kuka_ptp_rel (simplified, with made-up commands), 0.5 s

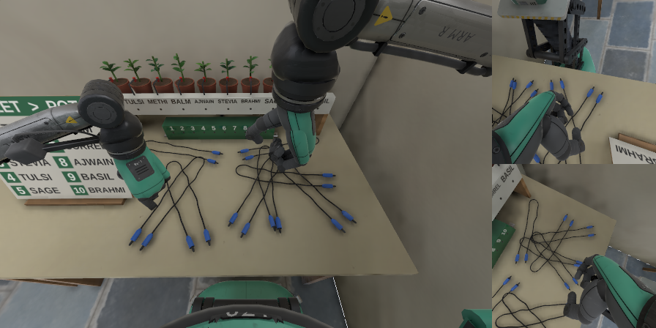R joints 107 39 -78 127 -81 101 11, 365 -32 260, 24 58 -78, -8 -79 -61, 14, tips 17 26 106, 17 68 108, 6 43 74, -10 40 66, -21 39 59. L joints 70 66 -62 130 -91 105 111, 347 254 140, 29 49 -82, 59 58 56, 14, tips 18 -26 106, 17 -67 108, 6 -44 74, -10 -40 66, -22 -40 60. Torso joints 243. Base. Head 0 43. Camera 137 0 490, 64 0 -77, 0 -100 0

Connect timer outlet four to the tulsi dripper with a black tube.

R: PTP_REL {A1 -0.64, A2 -2.73, A3 -2.57, A4 2.99, A5 -0.33, A6 -0.69, A7 18.51}
R: GRIP(14.6)
L: PTP_REL {A1 -2.77, A2 -0.75, A3 0.40, A4 -2.47, A5 2.73, A6 -4.34, A7 17.66}
L: GRIP(14.0)
